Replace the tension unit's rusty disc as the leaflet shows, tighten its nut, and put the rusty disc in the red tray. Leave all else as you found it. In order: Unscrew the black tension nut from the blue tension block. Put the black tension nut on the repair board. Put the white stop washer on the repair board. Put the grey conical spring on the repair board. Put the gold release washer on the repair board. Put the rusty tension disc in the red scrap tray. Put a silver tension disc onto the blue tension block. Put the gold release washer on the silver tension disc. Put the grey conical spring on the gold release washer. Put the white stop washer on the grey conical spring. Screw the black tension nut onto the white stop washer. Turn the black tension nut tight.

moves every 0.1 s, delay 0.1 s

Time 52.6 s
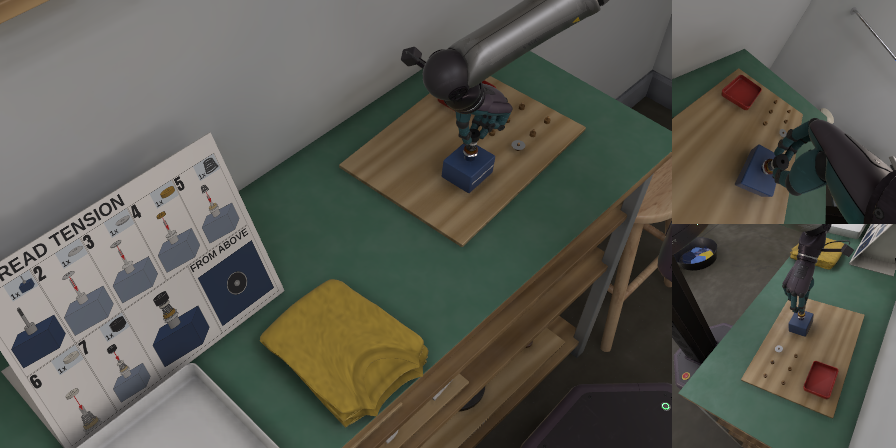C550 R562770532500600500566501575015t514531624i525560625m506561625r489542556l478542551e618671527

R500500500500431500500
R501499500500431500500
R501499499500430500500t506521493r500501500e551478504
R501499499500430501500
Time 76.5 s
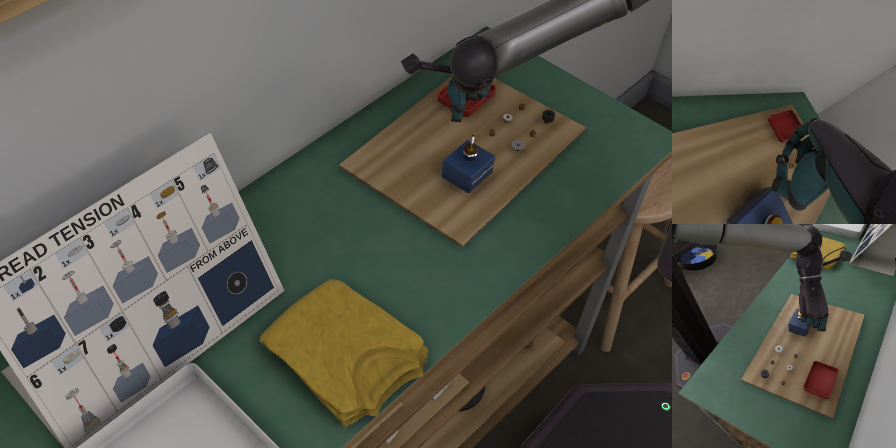C550 R557775552500600499517501599005t518533606i518559608m506545562r490543556l478541551e634682534

R493546523e487534499
R497538512
R499523504
R501512501
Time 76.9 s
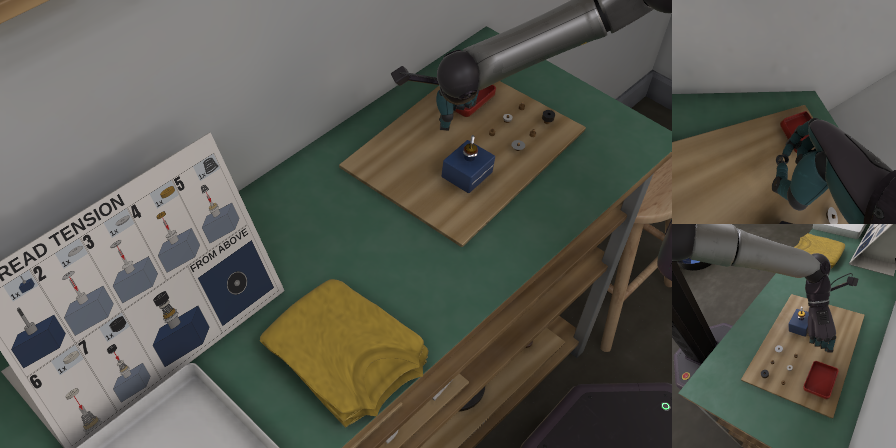C550 R554789560500600499517500599005t518533606i518559608m506545562r490543556l478541551e630693534

hold
hold
hold
R501501499
R501503498
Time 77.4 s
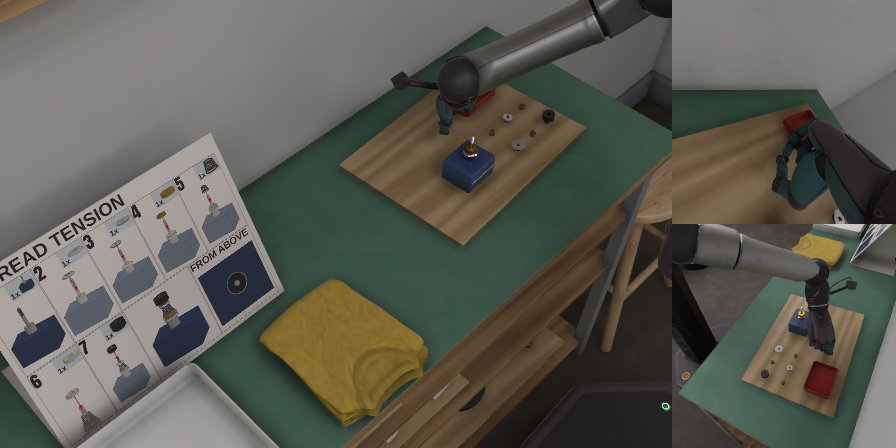C550 R554791561500600500517500599005t518533606i518559608m506545562r490543556l478541551e629695534

R501508498
R501512499
R501512499
R501509500
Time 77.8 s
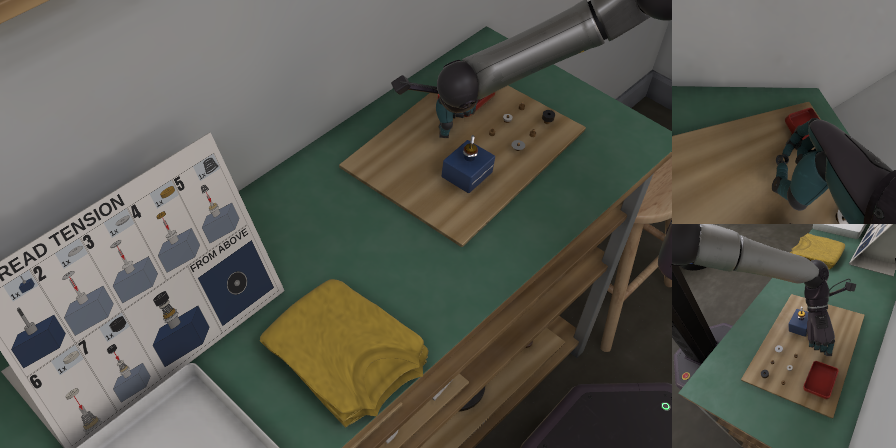C550 R554794560500600500517500599005t518533606i518559608m506545562r490543556l478541551e629696534

R500505499
hold
hold
hold
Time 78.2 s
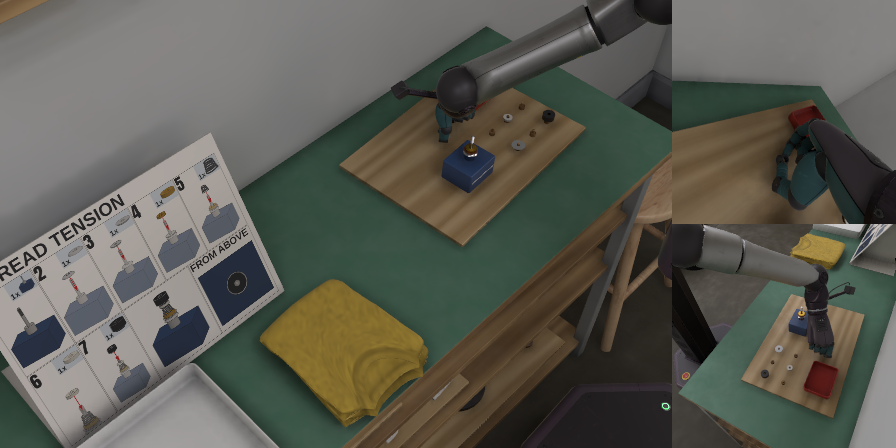C550 R554796560500600500517500599005t518533606i518559608m506545562r490543556l478541551e628698533

Rt500503499i501495498
Rt500501499i500498499
Rt500499500i500501500
Rt500496500i500504500
